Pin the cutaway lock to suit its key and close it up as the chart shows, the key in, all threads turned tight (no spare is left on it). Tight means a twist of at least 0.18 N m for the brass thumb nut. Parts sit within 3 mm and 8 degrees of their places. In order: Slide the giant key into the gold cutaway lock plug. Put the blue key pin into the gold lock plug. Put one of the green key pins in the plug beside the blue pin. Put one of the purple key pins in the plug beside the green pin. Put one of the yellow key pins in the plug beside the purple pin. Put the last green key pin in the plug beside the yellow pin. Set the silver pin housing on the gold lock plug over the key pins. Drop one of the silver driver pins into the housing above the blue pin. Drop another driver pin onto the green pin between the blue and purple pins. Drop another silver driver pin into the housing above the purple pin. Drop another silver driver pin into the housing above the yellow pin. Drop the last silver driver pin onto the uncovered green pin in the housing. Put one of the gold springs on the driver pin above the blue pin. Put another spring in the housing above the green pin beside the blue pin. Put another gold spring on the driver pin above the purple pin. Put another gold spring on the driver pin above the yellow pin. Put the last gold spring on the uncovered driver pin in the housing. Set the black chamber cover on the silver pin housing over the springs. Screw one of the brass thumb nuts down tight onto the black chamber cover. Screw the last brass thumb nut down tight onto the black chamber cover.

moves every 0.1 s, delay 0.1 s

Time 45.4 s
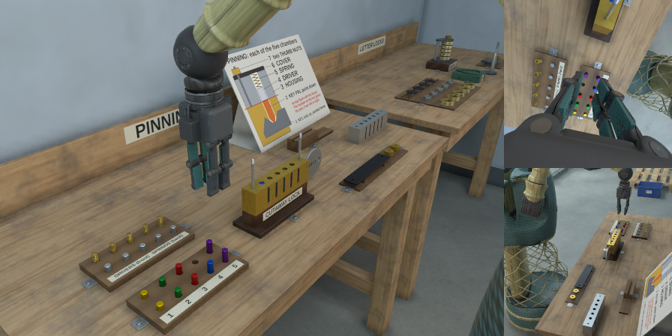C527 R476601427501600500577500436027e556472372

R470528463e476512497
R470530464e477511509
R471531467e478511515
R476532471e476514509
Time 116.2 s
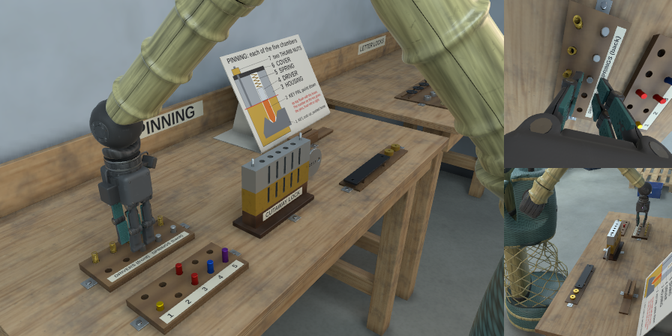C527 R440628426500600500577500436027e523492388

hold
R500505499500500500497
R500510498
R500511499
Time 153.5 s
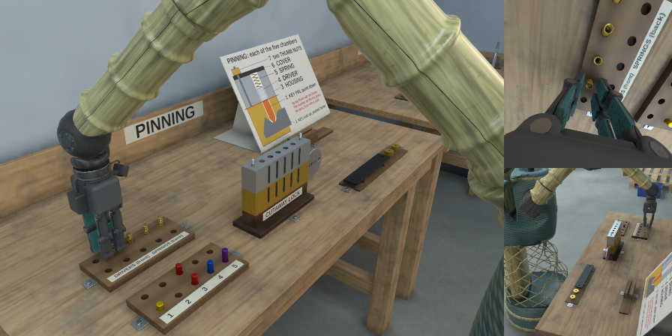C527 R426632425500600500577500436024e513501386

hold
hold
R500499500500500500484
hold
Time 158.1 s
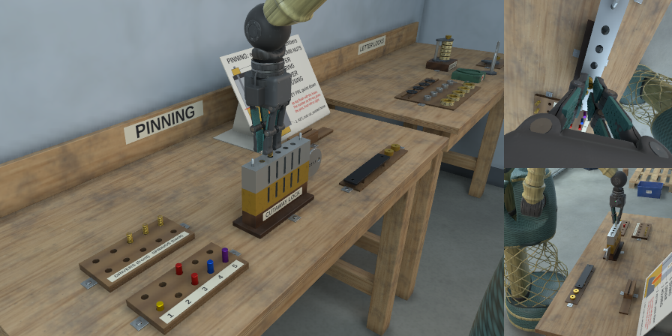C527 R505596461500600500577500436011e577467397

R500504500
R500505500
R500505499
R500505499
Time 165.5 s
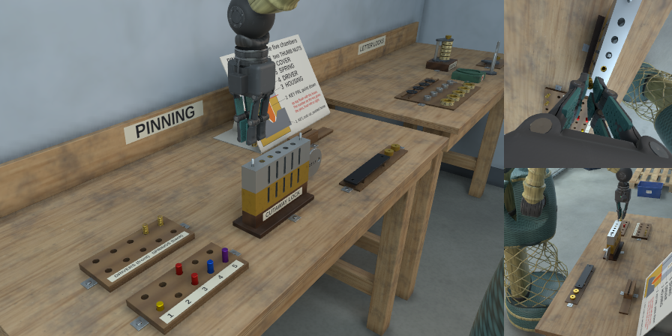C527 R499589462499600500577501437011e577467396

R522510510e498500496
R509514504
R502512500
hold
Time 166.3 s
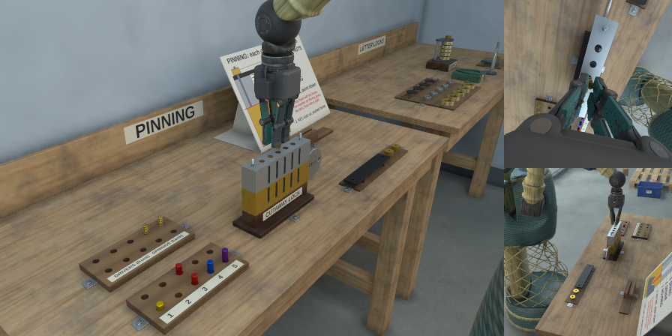C527 R510594466500600500577500436011e579466397

R499502500
R498503500
R500504500
R500505500
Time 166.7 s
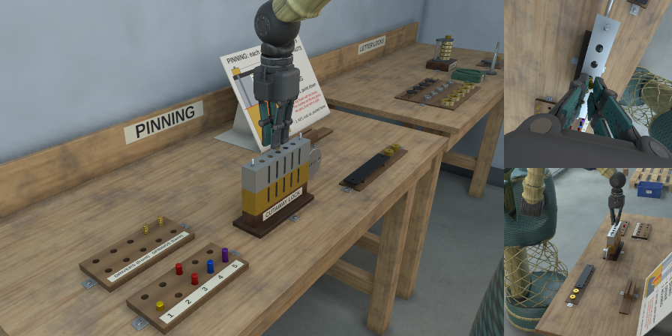C527 R509595466500600500577500436011e578467398

R500505499
R500504499
R500504500
R500505500
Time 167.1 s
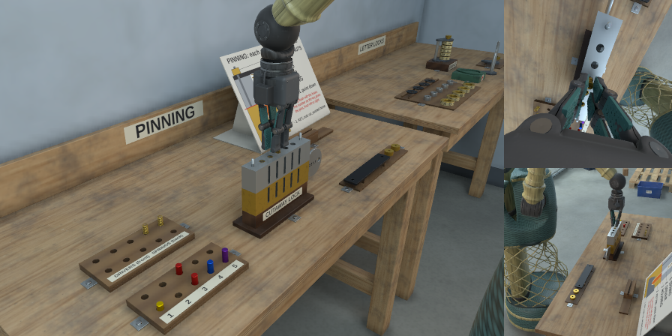C527 R509597466500600500577500436011e577467399

R500505500
R500504499
R500504499
R500503500
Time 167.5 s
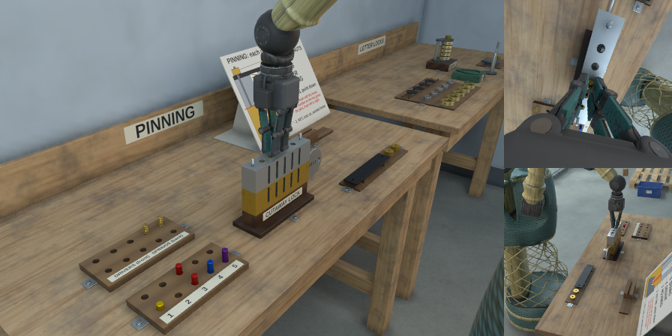C527 R509599466500600500577500436011e576467400

R500502500
hold
hold
hold
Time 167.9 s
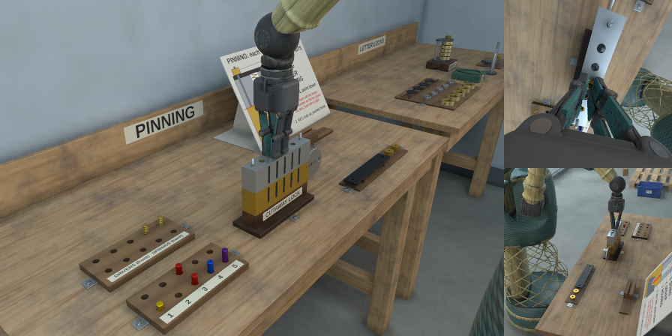C527 R509600466500600500577500436011e576468400

R500499500500500500509
hold
hold
hold
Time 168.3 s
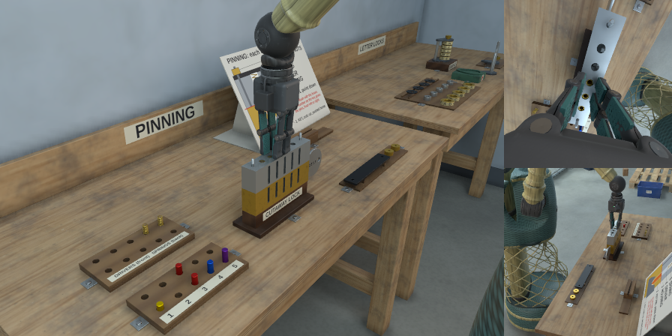C527 R509600467500600500577500436020e576468400

R499494499
R499485499
R493479497500500500507
R481480492
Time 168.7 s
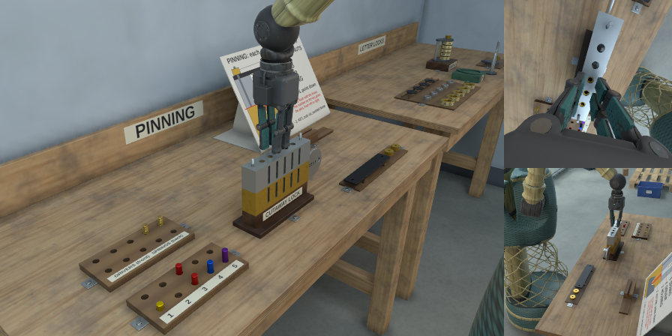C527 R509596466499600500577500436020e578467399

R468488489e480502488
R458500485e469506491
R453510483
R454515484
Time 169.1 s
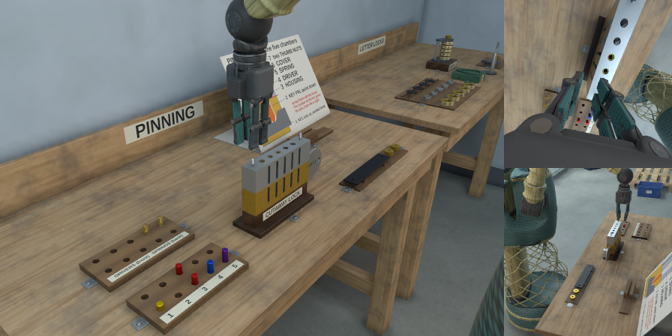C527 R494593461500600500577500437027e570468394

R455517484
R455518484
R455520484
R455521484e462518496
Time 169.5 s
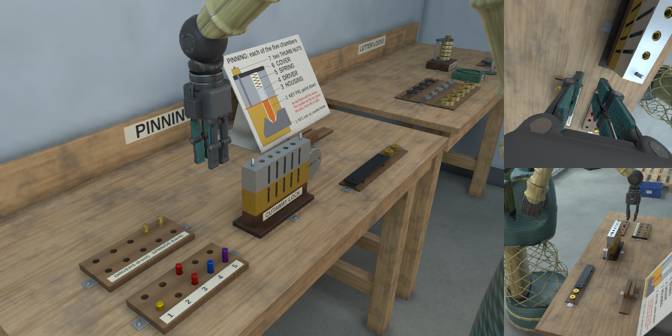C527 R474600453500600500577500436027e555474394

R456522484e462520494
R456523484e464521498
R458524485e466521500
R459526486
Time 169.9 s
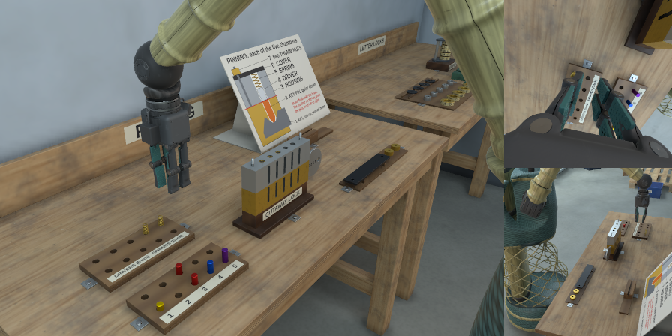C527 R454610446500600500577500436027e538482392

R463527487
R470528489
R481525493
R493520498
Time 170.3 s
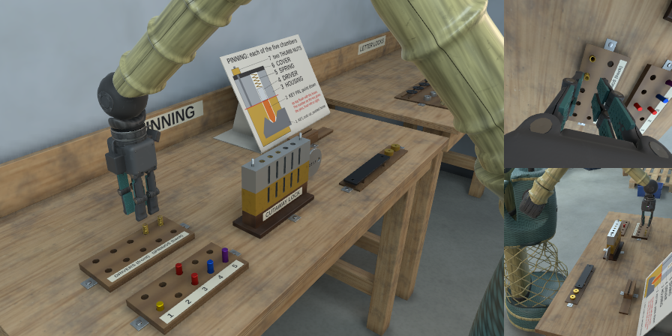C527 R439622440500600500577500436027e524492392

R500512500
R501504500500500500500
R500500500
R500500500
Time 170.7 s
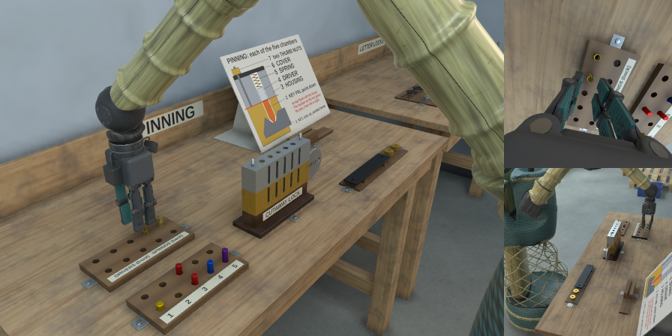C527 R438626440500600500577500436027e521495393

hold
hold
R501505500500500500497
R502510500
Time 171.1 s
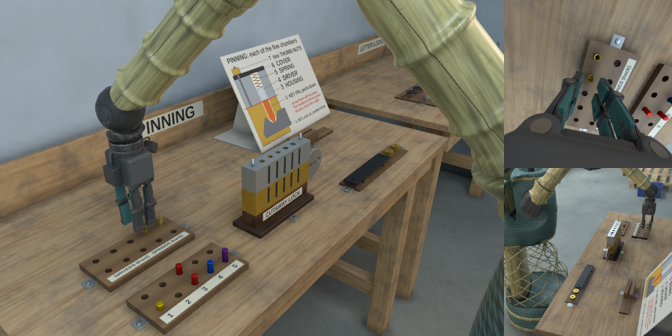C527 R438627440500600500577500436026e521495393

R501511500
R500509500
R500507499
R501505499
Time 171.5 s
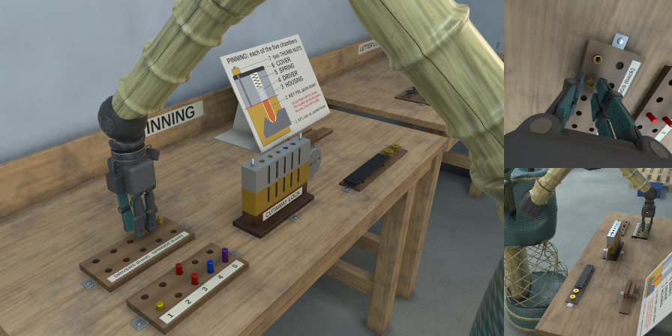C527 R439631440500600500577500436024e519497394

hold
R500500500
R499500500500501500484
hold
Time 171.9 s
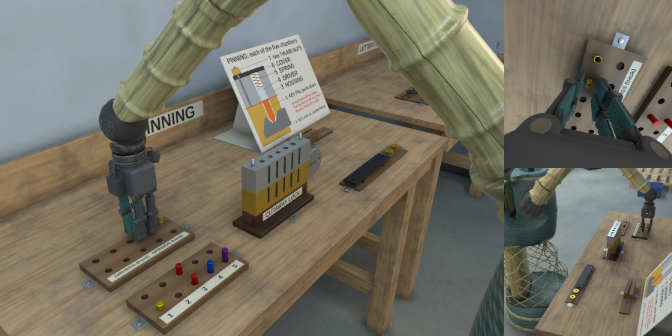C527 R439632440500600500577500436024e519497395

hold
hold
R501498499
R500489499e504495493
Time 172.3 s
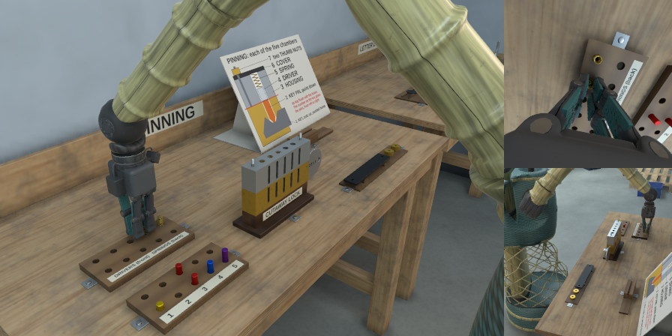C527 R439632440500600500577500436011e518498395

R500477500
R503463501
R507454503
R518456507e527478494
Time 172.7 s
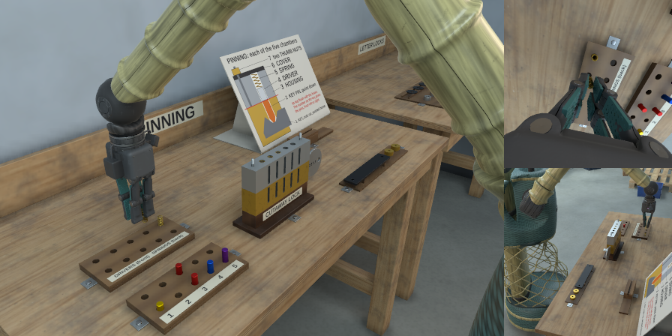C527 R440620441500600500577500436011e522493392

R529463512e530477496
R538473515
R543480517
R545483518
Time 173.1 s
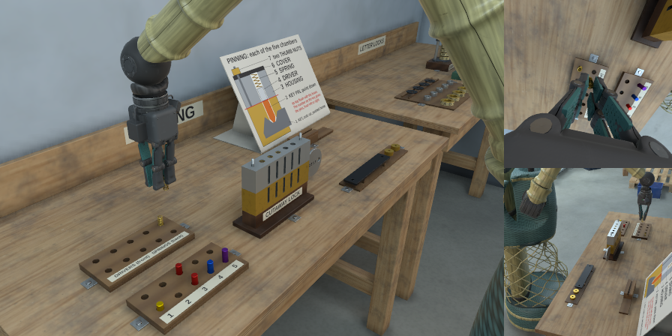C527 R453606446500600500577500436011e536483391

R545483517
R547483518e533484501
R547484519
R546484519
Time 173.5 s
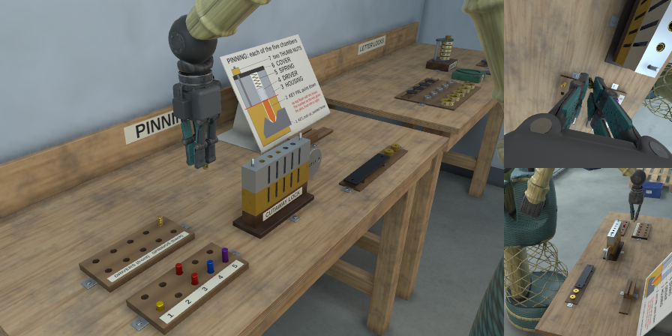C527 R474598455500600500577500436011e551475394

R545484518
R546484518
R546485518e533489500
R546488518e530491500
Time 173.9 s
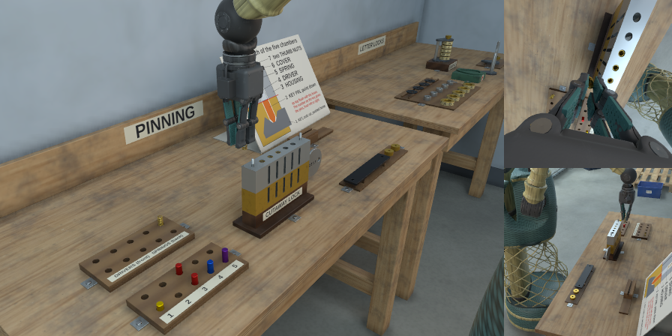C527 R491592462500600499577500436011e568469396

R544492518e529493502
R537500515e521496503
R527507511e508498500
R514512506e497500500
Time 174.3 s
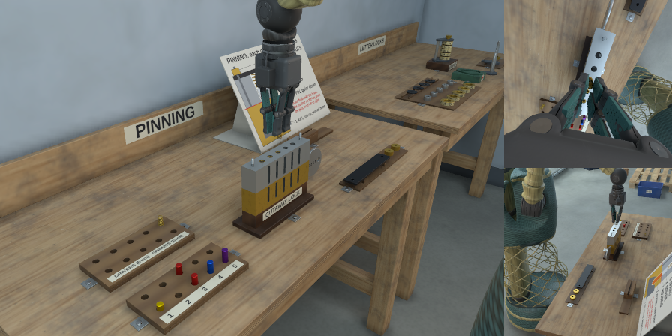C527 R512590470500600499577500436011e581466398

R504513502e493501502
R500508500501500500500
R500502500
R500499499
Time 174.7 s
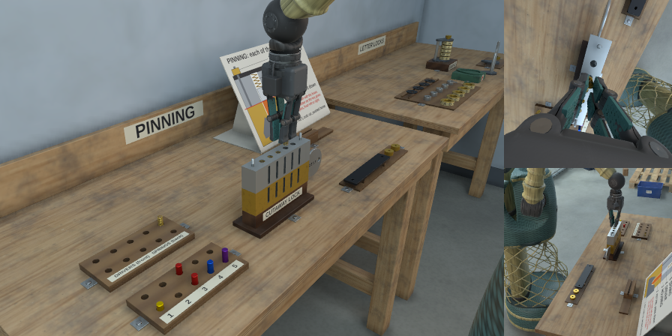C527 R514594472500600500577500436011e579466398

hold
hold
hold
R499500499
R499502500
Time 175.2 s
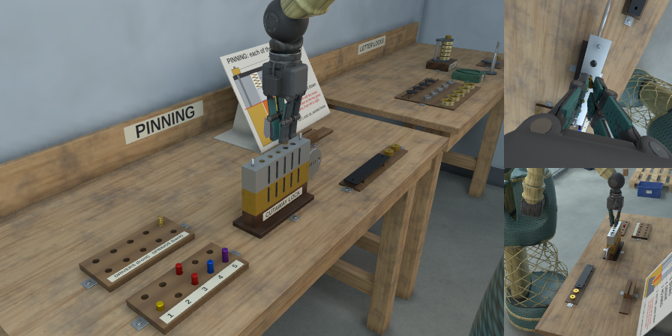C527 R514594471500600500577500436011e579466398

R500504501
R500504501
R500504500
R500505499
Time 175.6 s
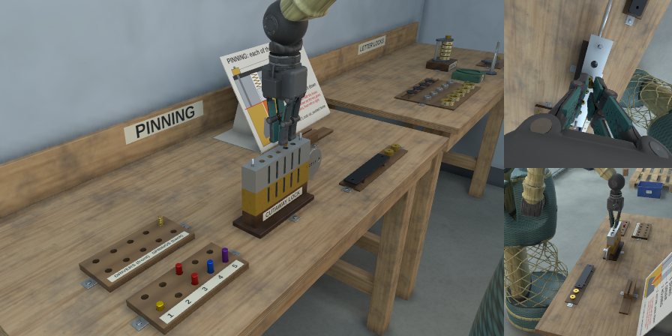C527 R514596472500600500577500436011e579467399

R500505499
R500505500
R500505500
R500505500
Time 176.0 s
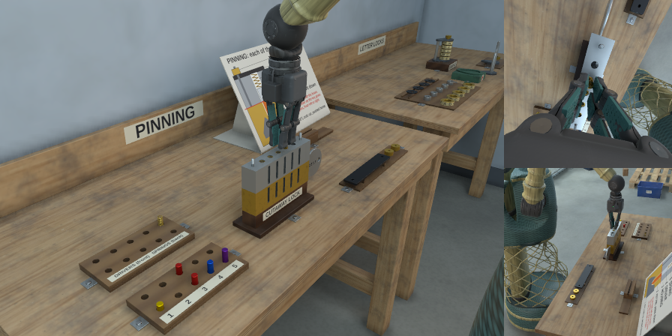C527 R514598472500600500577500436011e578467400

R500504499
R500504499
R500503500
R500502500
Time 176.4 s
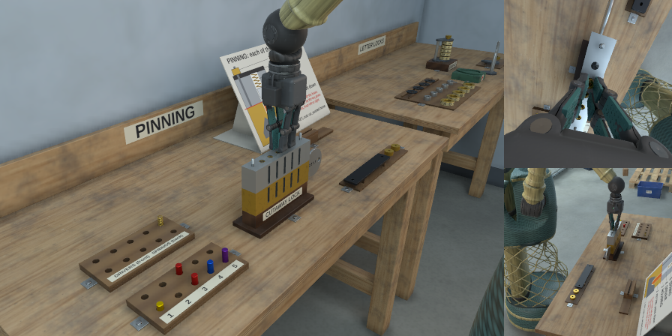C527 R514600472500600500577500436011e577467401

hold
hold
hold
R500499500500500500509
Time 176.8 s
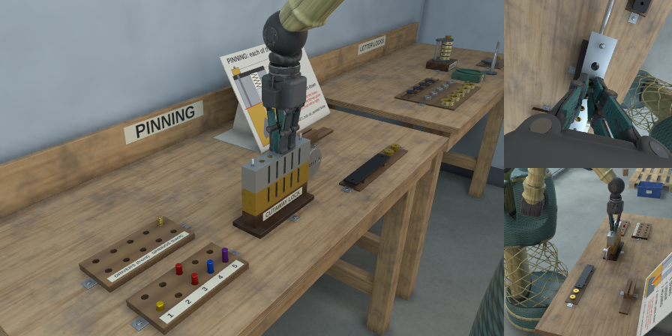C527 R514600472500600500577500436011e577468402

hold
hold
hold
R500495499
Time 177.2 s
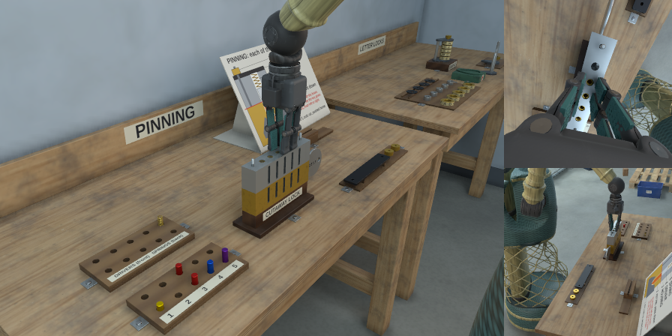C527 R514600472500600500577500436020e577468402

R500487499
R492483497500500500507
R479486493
R466494489e479504492
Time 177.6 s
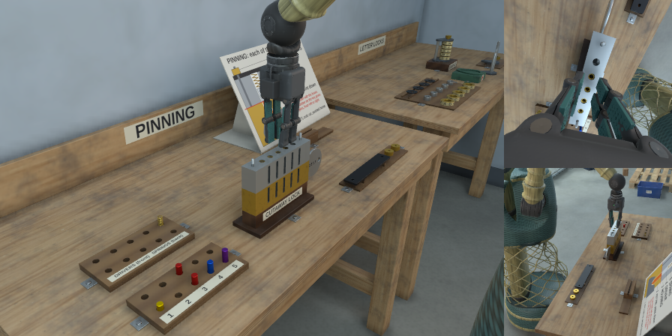C527 R511595471500600500577500436027e578467400

R458503486e470507493
R455508485e467509497
R454511484e467511499
R454513484e467512499
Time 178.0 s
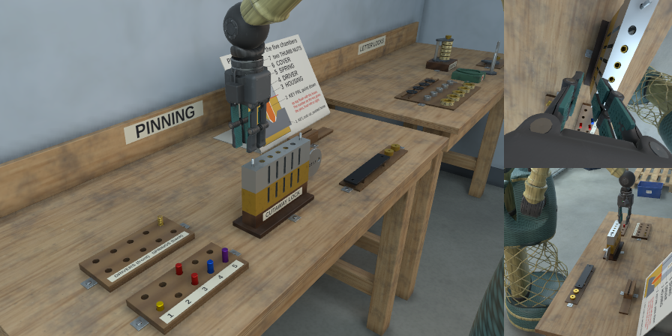C527 R493596465500600500577500436027e566470397

R454514485e467513499
R454515485e466514499
R455516484e467516499
R456518484500499501500e467517499
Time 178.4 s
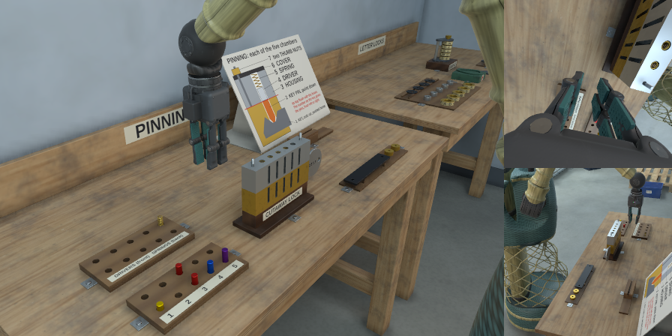C527 R473603458501600500577500436027e551476395

R457520486
R458523486
R461527487
R468529489
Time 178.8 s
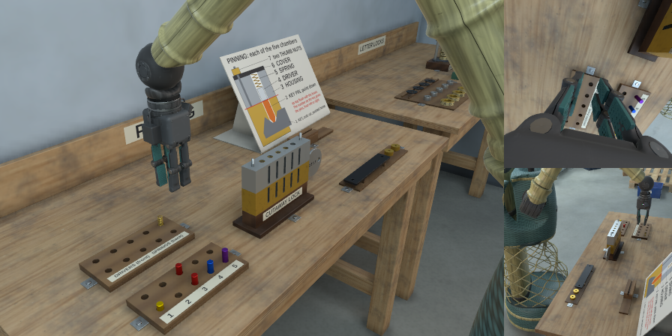C527 R454612451500600500577500436027e536484395

R477531493
R487527496e481516503
R496520499
R500511499500500500500
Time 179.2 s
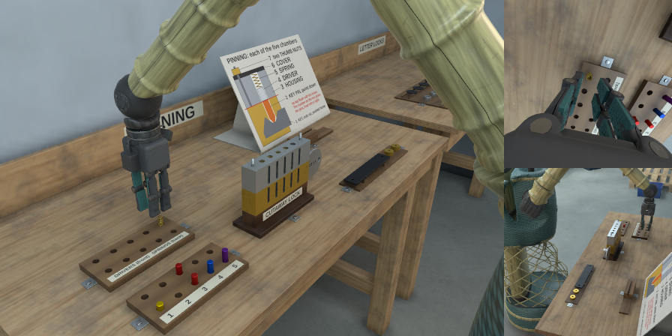C527 R445625448500600500577500436027e525492396

R501504500
hold
hold
hold
R500505499500500500497
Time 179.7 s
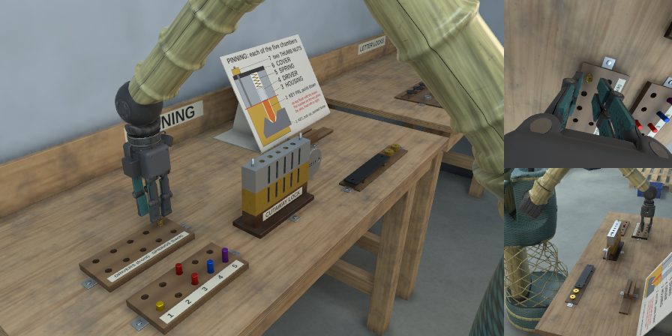C527 R445627448500600500577500436027e523494396

R500510499
R500511500
R500510500
R500507499
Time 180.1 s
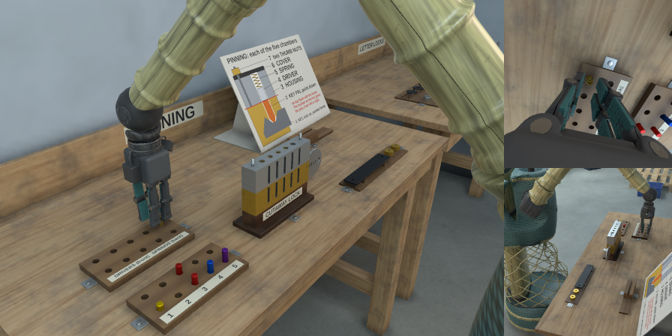C527 R445630448500600500577500436024e522495397

R500504500
R500502500
hold
hold
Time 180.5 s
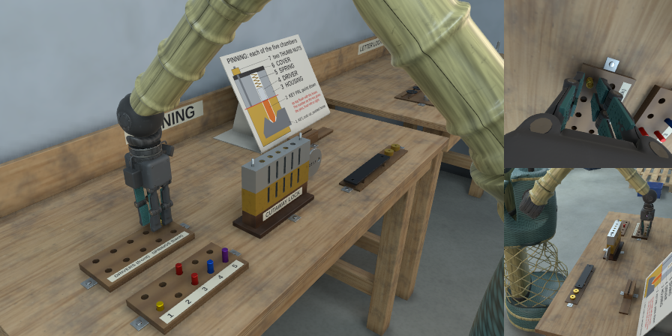C527 R445632448500600500577500436024e521496398

R500499500500500501484
hold
hold
R500500499
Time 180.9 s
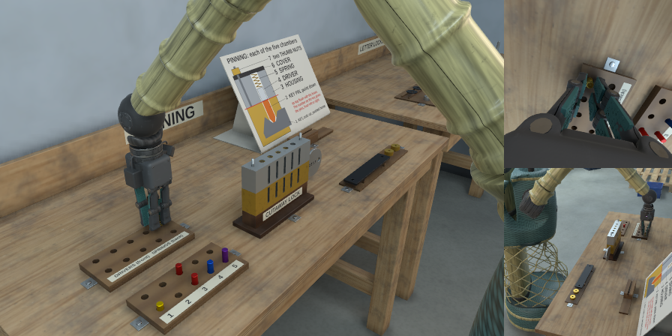C527 R445632448500600500577500436011e521496398

R500498499
R500489499
R501478500
R503464501e514486490
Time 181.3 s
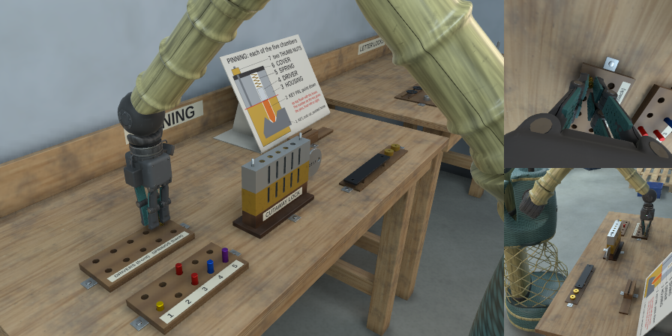C527 R445632448500600500577500436011e522495398

R506455502
R515453505
R525458510
R534466514
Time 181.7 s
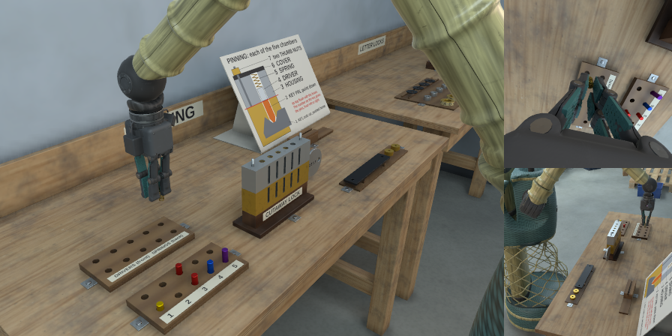C527 R449613449499600500577501436011e531487394

R539473515e531481499
R542479515500500499500
R544483516
R546485519
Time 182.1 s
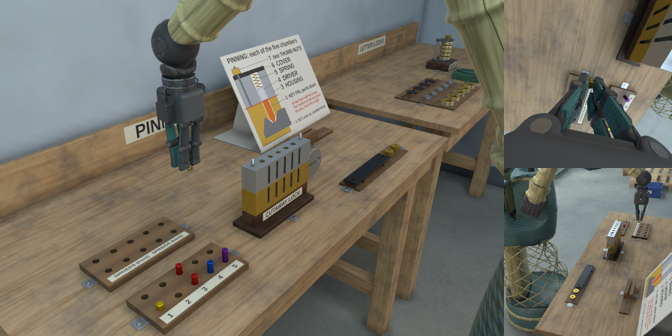C527 R465600456499600500577501436011e546478394

R547486519
R547486517e532487502
R546486517e530489500
R545487517
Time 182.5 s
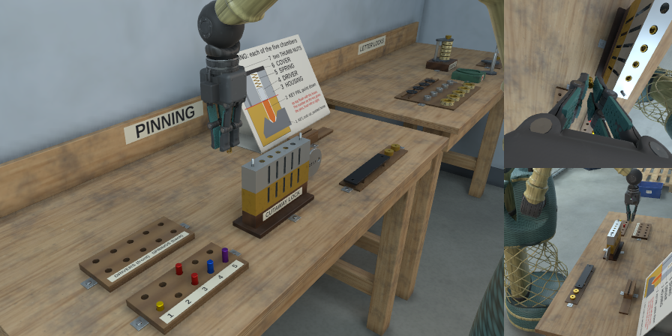C527 R486594464499600500577500436011e562471397

R546489518
R547491518
R545494517
R537502514e517497502
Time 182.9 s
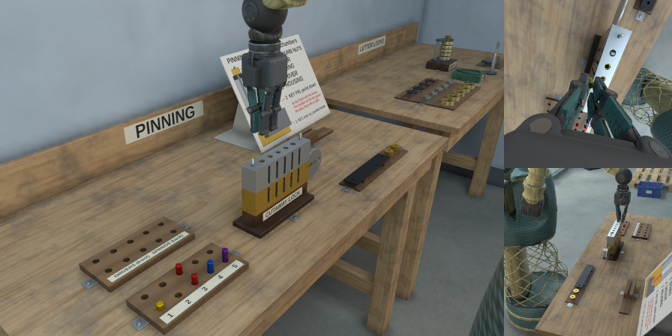C527 R506589472499600500577500436011e577467399

R526509510e505499501
R513514505e497501503
R504513502e493502504
R501508500
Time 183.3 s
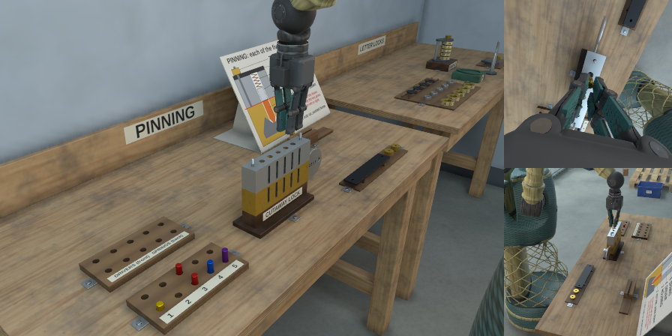C527 R518592477499600500577500436011e582466401

hold
R500500499
hold
hold
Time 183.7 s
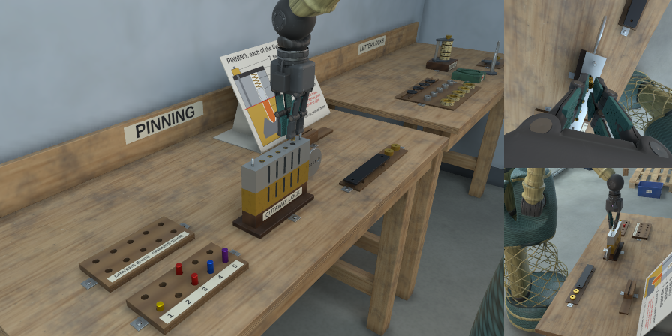C527 R518594477500600500577500436011e581467402

R499501499
R499502499
R500503499
R500504500
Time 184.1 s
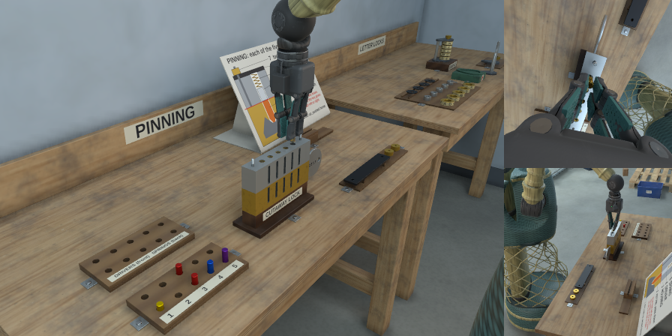C527 R518595477500600500577500436011e580467402

R500505500
R500505500
R500504499
R500504499
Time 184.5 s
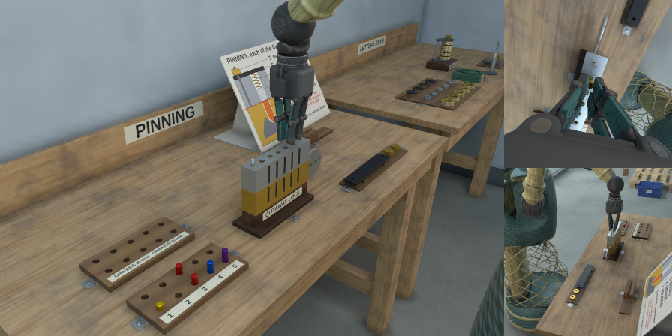C527 R518597477500600500577500436011e580467403

R500504500
R500505500
R500505499
R500504499
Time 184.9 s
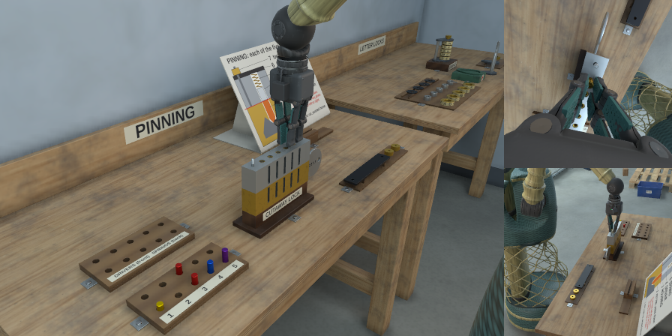C527 R518599477500600500577500436011e579468404

hold
R500501500
hold
hold
